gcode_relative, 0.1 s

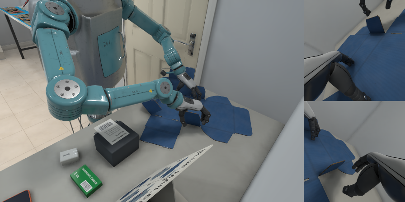R 557 -175 70, 22 9 -97, 90 37 24, 57, tips 16 11 125, 21 83 125, 4 83 125. L 499 66 14, 3 0 -100, -96 28 -3, 96, tips 16 13 121, 21 -106 124, 4 -107 125. Base. Camera 549 -751 555, -23 78 -58, 95 30 3

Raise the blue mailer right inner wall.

T1 G91 G1 X-9.6 Y-21.2 Z0.1 A0.5 B-0.5 C1.7 S56.5
T2 G91 G1 X0.0 Y0.0 Z0.0 A0.0 B0.0 C0.0 S89.8
